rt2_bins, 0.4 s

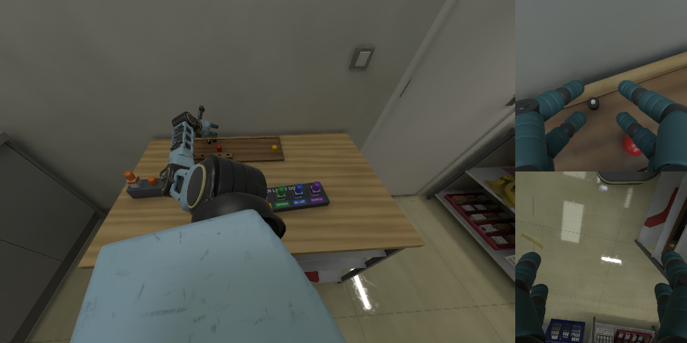R 411 -181 274, 0 0 -100, 0 100 0, 112, tips 19 -66 131, 19 66 131, -19 66 131, -19 -66 131. L 48 876 112, 40 66 -64, 84 -54 -3, 32, tips 19 24 131, 19 -24 131, -19 -24 131, -19 24 131. Base. Head 74 47. Camera 73 78 618, 18 65 -74, 96 -27 0

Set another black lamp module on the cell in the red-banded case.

0 128 128 128 128 128 128 0 128 128 128 128 128 128 128 128 128 128 128 128 117 144 109 128 122 151 182 128 128 128 128 128 128 128 128 128 128 128 128 128 128 128 128 128
